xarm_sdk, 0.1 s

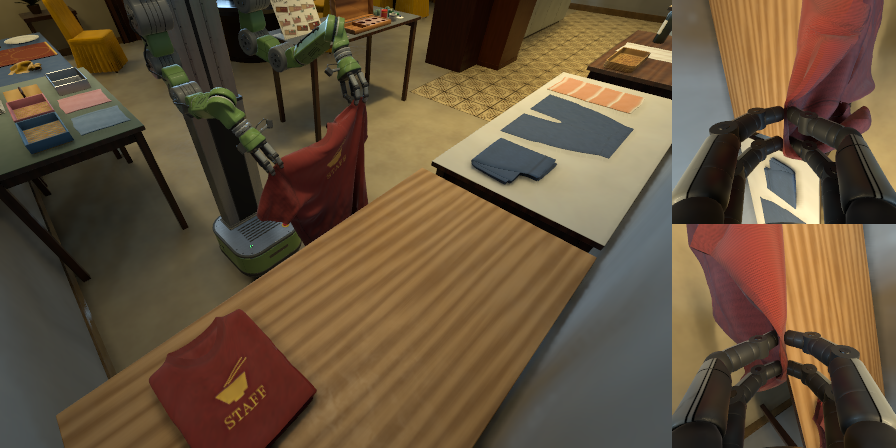R 626 -150 1061, 57 24 -78, 82 -22 53, 0, tips 19 -9 144, 18 7 143, -18 7 143, -18 -8 144. L 647 221 1175, 61 -12 -78, -77 12 -62, 0, tips 18 8 144, 18 -7 143, -18 -7 144, -18 8 144. Base. Camera 1408 -608 1694, -52 48 -71, 69 72 -2
right.set_servo_cartesian([626.0, -149.5, 1061.3, 145.8, -19.0, 87.2])
right.set_gripper_position(0)
right.move_thumb(18.5, -9.1, 143.9)
right.move_index(18.4, 6.7, 142.9)
right.move_middle(-18.4, 6.6, 143.0)
right.move_ring(-18.4, -8.0, 143.8)
left.set_servo_cartesian([646.9, 221.2, 1175.4, -141.3, -1.0, -99.9])
left.set_gripper_position(0)
left.move_thumb(18.3, 8.2, 143.9)
left.move_index(18.4, -6.5, 143.4)
left.move_middle(-18.4, -7.3, 144.0)
left.move_ring(-18.4, 7.8, 144.0)
base.move(0.0, 0.0, 0.0)

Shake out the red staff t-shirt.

right.set_servo_cartesian([629.4, -159.1, 1082.6, 145.5, -12.6, 88.3])
right.move_thumb(18.4, 16.5, 127.9)
right.move_index(18.4, -28.3, 117.9)
right.move_middle(-18.4, -28.3, 117.9)
right.move_ring(-18.4, 27.7, 118.8)
left.set_servo_cartesian([644.2, 224.2, 1157.0, -142.5, -0.4, -96.9])
left.move_thumb(18.4, -17.3, 128.0)
left.move_index(18.4, 30.0, 116.5)
left.move_middle(-18.4, 30.4, 116.9)
left.move_ring(-18.4, -30.3, 116.8)
base.move(-0.1, 0.0, 0.0)
